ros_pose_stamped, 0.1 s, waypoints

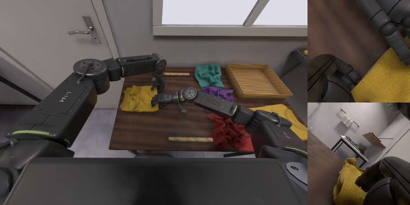R 424 -10 786, 1 53 -85, 3 85 53, 21, tips 12 21 105, 18 55 105, 4 54 105, -11 54 102, -24 55 92. L 542 -7 786, -2 53 -85, -2 85 53, 21, tips 13 -21 104, 18 -56 105, 3 -54 105, -10 -54 102, -23 -61 92. Base. Head 0 58. Camera 123 -1 1310, 53 0 -85, 0 -100 0
right_pose: {position: {x: 0.4240, y: -0.0101, z: 0.7855}, orientation: {x: 0.016, y: 0.961, z: 0.276, w: 0.003}}
right_gripper: {position: 0.0206}
right_thumb: {thumb_x: 0.0124, thumb_y: 0.0213, thumb_z: 0.1046}
right_index: {index_x: 0.0175, index_y: 0.0553, index_z: 0.1052}
right_middle: {middle_x: 0.0037, middle_y: 0.0536, middle_z: 0.1052}
right_ring: {ring_x: -0.0105, ring_y: 0.0537, ring_z: 0.1023}
right_little: {little_x: -0.0237, little_y: 0.0553, little_z: 0.0917}
left_pose: {position: {x: 0.5415, y: -0.0065, z: 0.7860}, orientation: {x: 0.011, y: -0.961, z: -0.278, w: 0.006}}
left_gripper: {position: 0.0213}
left_thumb: {thumb_x: 0.0129, thumb_y: -0.0212, thumb_z: 0.1044}
left_index: {index_x: 0.0178, index_y: -0.0558, index_z: 0.1051}
left_middle: {middle_x: 0.0034, middle_y: -0.0543, middle_z: 0.1051}
left_ring: {ring_x: -0.0101, ring_y: -0.0541, ring_z: 0.1024}
left_little: {little_x: -0.0231, little_y: -0.0608, little_z: 0.0922}
base: {forward: 0.0000, left: 0.0000, turn_left: 0.000}
head: {pan: 0.002, tilt: 1.011}

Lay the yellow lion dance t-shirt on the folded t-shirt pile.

right_pose: {position: {x: 0.4239, y: -0.0095, z: 0.7852}, orientation: {x: 0.014, y: 0.961, z: 0.277, w: 0.007}}
right_gripper: {position: 0.0115}
right_thumb: {thumb_x: 0.0124, thumb_y: 0.0263, thumb_z: 0.1046}
right_index: {index_x: 0.0176, index_y: 0.0503, index_z: 0.1052}
right_middle: {middle_x: 0.0037, middle_y: 0.0486, middle_z: 0.1052}
right_ring: {ring_x: -0.0105, ring_y: 0.0487, ring_z: 0.1023}
right_little: {little_x: -0.0227, little_y: 0.0503, little_z: 0.0918}
left_pose: {position: {x: 0.5417, y: -0.0054, z: 0.7852}, orientation: {x: 0.012, y: -0.961, z: -0.278, w: 0.003}}
left_gripper: {position: 0.0137}
left_thumb: {thumb_x: 0.0129, thumb_y: -0.0252, thumb_z: 0.1044}
left_index: {index_x: 0.0178, index_y: -0.0518, index_z: 0.1051}
left_middle: {middle_x: 0.0033, middle_y: -0.0493, middle_z: 0.1051}
left_ring: {ring_x: -0.0101, ring_y: -0.0491, ring_z: 0.1024}
left_little: {little_x: -0.0231, little_y: -0.0558, little_z: 0.0922}
base: {forward: 0.0000, left: 0.0002, turn_left: 0.000}
head: {pan: 0.003, tilt: 1.010}
